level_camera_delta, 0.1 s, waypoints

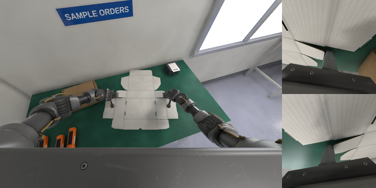R 232 821 512, 0 85 53, -100 0 0, 0. L -239 820 511, 1 85 53, -100 1 0, 0. Base. Head 0 57. Camera 841, 0 84 54, 100 0 0

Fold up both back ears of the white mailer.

R495498500500500500500 L505498500500500500501 B500500500 E500500
